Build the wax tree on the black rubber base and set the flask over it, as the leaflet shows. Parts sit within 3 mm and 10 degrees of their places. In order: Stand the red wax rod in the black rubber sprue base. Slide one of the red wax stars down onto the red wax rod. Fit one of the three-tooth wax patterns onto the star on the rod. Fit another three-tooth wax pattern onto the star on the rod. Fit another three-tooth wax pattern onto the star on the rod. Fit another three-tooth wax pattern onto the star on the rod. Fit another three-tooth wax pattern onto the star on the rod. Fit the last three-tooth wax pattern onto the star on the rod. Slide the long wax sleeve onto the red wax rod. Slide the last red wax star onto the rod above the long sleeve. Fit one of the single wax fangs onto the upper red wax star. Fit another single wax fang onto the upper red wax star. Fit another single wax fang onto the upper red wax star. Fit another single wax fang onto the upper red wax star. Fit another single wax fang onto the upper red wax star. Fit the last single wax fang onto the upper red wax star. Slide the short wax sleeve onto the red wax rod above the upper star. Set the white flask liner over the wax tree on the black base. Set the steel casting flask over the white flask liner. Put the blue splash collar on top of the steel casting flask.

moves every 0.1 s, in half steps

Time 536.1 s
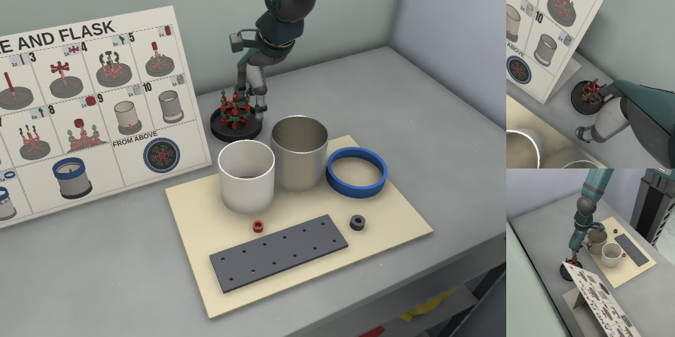C547 R498621403501594467462531587038t515519624i521604625m505540564e553502348

R499500502
hold
R499500502
R500500503
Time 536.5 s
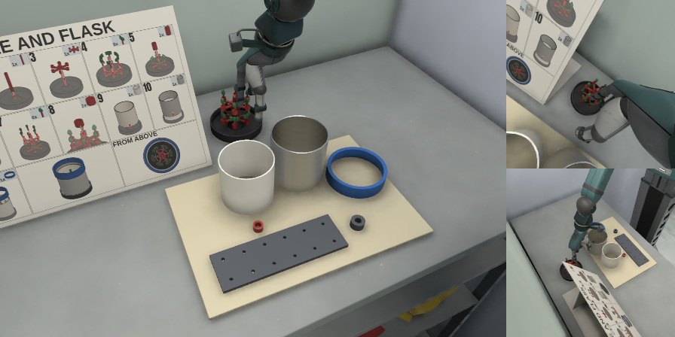C547 R497621403501594467462531587038t515519624i521604625m505540564e553502348

hold
hold
R502500501
hold
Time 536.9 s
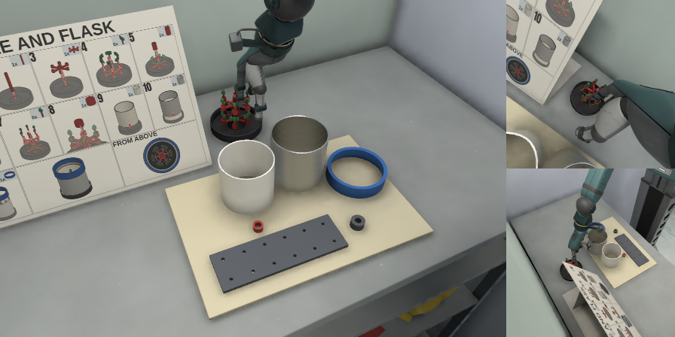C547 R497621403501594467462531587038t515519624i521604625m505540564e553502348

R502500501
hold
hold
R501500498
hold
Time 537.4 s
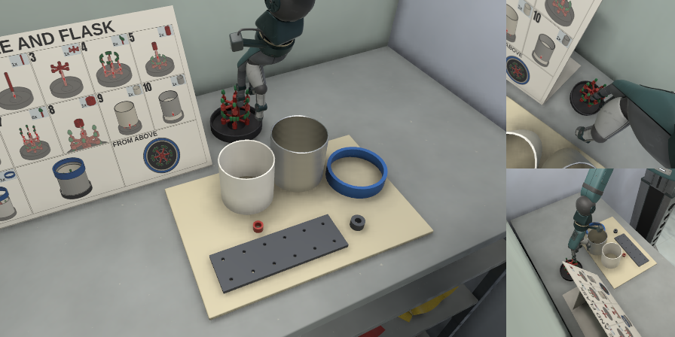C547 R498621403501594467462531587038t515519624i521604625m505540564e553502348

R501498498
R500498497
hold
R500500497
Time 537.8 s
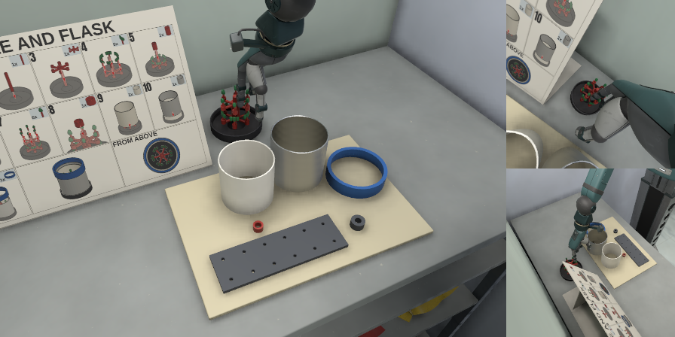C547 R498621403501594467462531587038t515519624i521604625m505540564e553502348

hold
R498500499
hold
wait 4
R499500502
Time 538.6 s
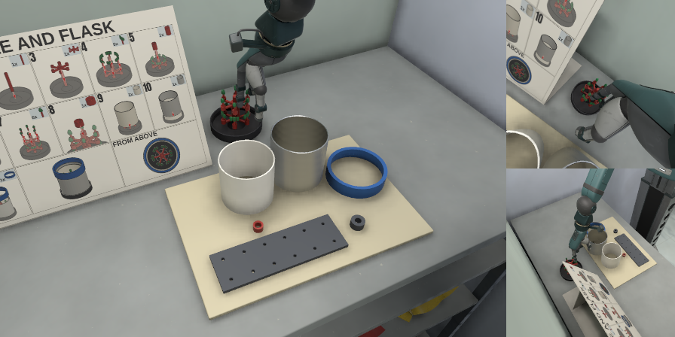C547 R497621403501594467462531587038t515519624i521604625m505540564e553502348

hold
R499500502
R499498502
hold
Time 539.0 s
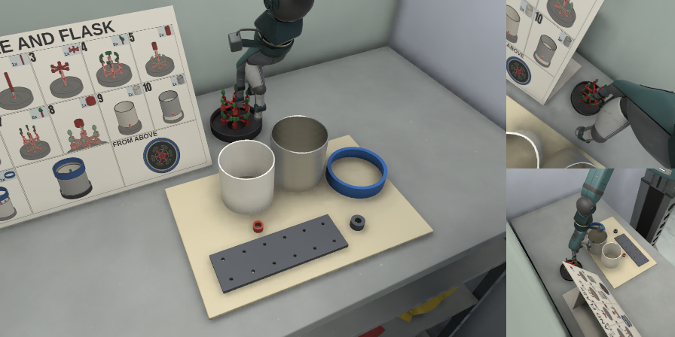C547 R497621403501594467462531587038t515519624i521604625m505540564e553502348

hold
hold
hold
hold
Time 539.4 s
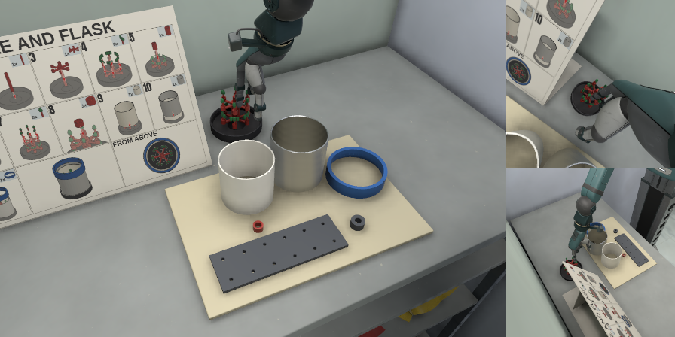C547 R497621403501594467462531587038t515519624i521604625m505540564e553502348

hold
hold
hold
hold
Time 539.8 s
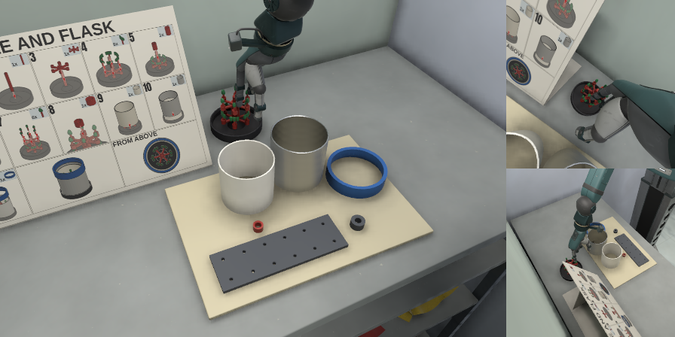C547 R497621403501594467462531587038t515519624i521604625m505540564e553502348

hold
hold
hold
hold
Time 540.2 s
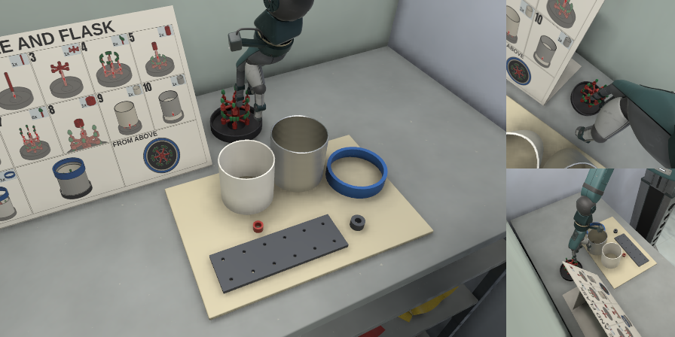C547 R497621403501594467462531587038t515519624i521604625m505540564e553502348

hold
R502500501
hold
R502500501
R502500501
hold
R502500501
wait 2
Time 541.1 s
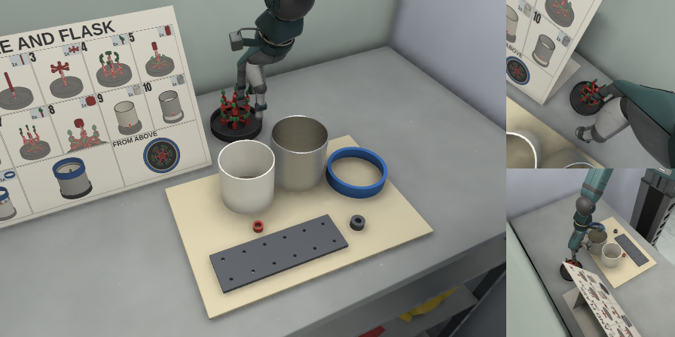C547 R498621403501594467462531587038t515519624i521604625m505540564e553502348

hold
R500492500
R502484501
R502480501
R498482499
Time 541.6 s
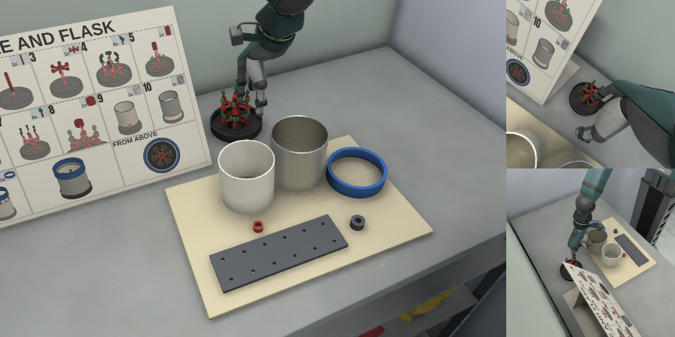C547 R498619404501595467462530587038t515519624i521604625m505540564e553500348

R491488492
R482494488500496500500
R476498485500494500500
R476502485500494500500
